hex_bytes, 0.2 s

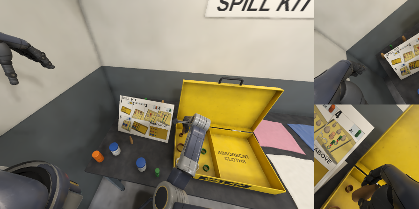R 185 575 399, 0 100 -1, 11 1 99, 23, tips 15 27 124, 24 65 125, 6 64 124, -10 43 56, -22 41 51. L -417 158 336, 0 100 0, -17 0 -98, 96, tips 15 12 123, 21 -106 124, 4 -106 125, -13 -107 122, -28 -104 102. Base. Head 10 42. Camera 754, 0 67 74, 100 0 0

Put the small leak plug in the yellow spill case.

6438E9825805805863EA5800800800800800800800800800800800800800800800800800800800800800000800800800800800800800800800800800800800800800800800800800800
